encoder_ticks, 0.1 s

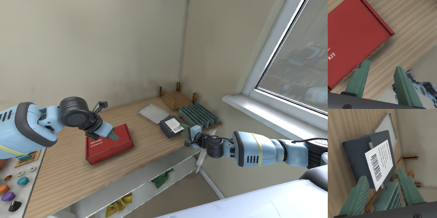R joints 65 59 -90 117 -16 -39 0, 510 -209 964, 87 33 -37, 35 13 93, 46. L joints 90 45 -81 113 75 -78 31, 466 155 1046, 27 -20 -94, -59 -80 0, 40. Torso joints 512. Base. Camera 106 -17 1450, 78 -15 -61, -19 -98 0
2787,2725,1029,3384,1871,1603,2051,46,3072,2562,1126,3335,2901,1160,2406,40,512,0,0,2048

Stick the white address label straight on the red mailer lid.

2782,2696,1033,3347,1867,1610,2053,46,3072,2562,1126,3335,2901,1160,2406,40,512,0,0,2048
